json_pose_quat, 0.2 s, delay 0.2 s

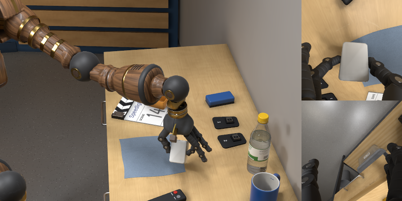R 699 -236 95, 0 0 -100, 0 100 0, 126, tips 0 -75 145, 23 74 147, 0 74 147, -23 74 147. L 755 328 83, 5 4 -100, -92 -39 -6, 45, tips 0 37 145, 23 -82 144, 0 -26 146, -23 -87 141. Camera 1464 -640 1122, -53 62 -58, 77 64 -2
{"right": {"position": [0.699, -0.236, 0.095], "rotation": [0.000, 0.000, -1.000, 0.001], "gripper": 0.126, "thumb": [0.000, -0.075, 0.145], "index": [0.023, 0.074, 0.147], "middle": [0.000, 0.074, 0.147], "ring": [-0.023, 0.074, 0.147]}, "left": {"position": [0.755, 0.328, 0.083], "rotation": [0.029, -0.834, 0.551, -0.008], "gripper": 0.045, "thumb": [0.000, 0.037, 0.145], "index": [0.023, -0.082, 0.144], "middle": [0.000, -0.026, 0.146], "ring": [-0.023, -0.087, 0.141]}}

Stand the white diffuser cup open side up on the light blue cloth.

{"left": {"position": [0.732, 0.324, 0.079], "rotation": [0.109, -0.793, 0.589, 0.112], "gripper": 0.031, "thumb": [0.000, 0.029, 0.144], "index": [0.023, -0.081, 0.144], "middle": [0.000, -0.016, 0.143], "ring": [-0.023, -0.090, 0.140]}}
